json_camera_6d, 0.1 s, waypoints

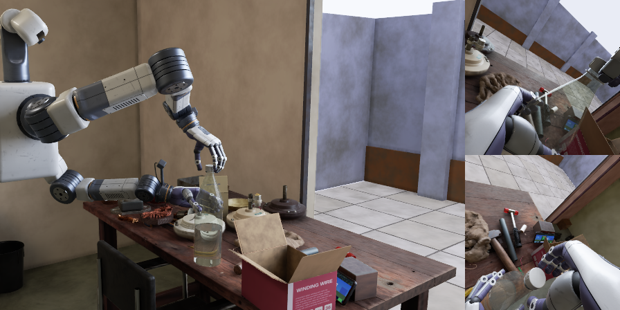R -76 40 1563, -2 98 18, 96 6 -27, 47, tips 15 16 124, 21 78 125, 4 78 125, -12 78 122, -28 81 110. L -79 167 1594, 70 41 -58, -68 12 -73, 81, tips 15 0 126, 19 -98 126, 3 -94 127, -14 -95 123, -28 -95 107. Base. Camera 661, 1 -98 -18
{"right": {"position": [-0.076, 0.040, 1.563], "rotation": [0.275, -0.165, 0.947, 0.961, 0.064, -0.268], "gripper": 0.047, "thumb": [0.015, 0.016, 0.124], "index": [0.021, 0.078, 0.125], "middle": [0.004, 0.078, 0.125], "ring": [-0.012, 0.078, 0.122], "little": [-0.028, 0.081, 0.110]}, "left": {"position": [-0.079, 0.167, 1.594], "rotation": [0.230, -0.902, -0.364, -0.676, 0.122, -0.727], "gripper": 0.081, "thumb": [0.015, 0.000, 0.126], "index": [0.019, -0.098, 0.126], "middle": [0.003, -0.094, 0.127], "ring": [-0.014, -0.095, 0.123], "little": [-0.028, -0.095, 0.107]}, "base": [0.000, 0.000, 0.000]}

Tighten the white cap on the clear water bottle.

{"right": {"position": [-0.078, 0.039, 1.562], "rotation": [-0.417, -0.167, 0.893, 0.909, -0.068, 0.412], "gripper": 0.047, "thumb": [0.015, 0.015, 0.124], "index": [0.021, 0.078, 0.125], "middle": [0.004, 0.078, 0.126], "ring": [-0.012, 0.079, 0.122], "little": [-0.028, 0.080, 0.109]}, "left": {"position": [-0.080, 0.165, 1.594], "rotation": [0.234, -0.902, -0.364, -0.668, 0.123, -0.734], "gripper": 0.067, "thumb": [0.020, -0.024, 0.127], "index": [0.021, -0.089, 0.129], "middle": [0.004, -0.083, 0.126], "ring": [-0.014, -0.092, 0.123], "little": [-0.028, -0.095, 0.107]}, "base": [0.000, 0.000, 0.000]}
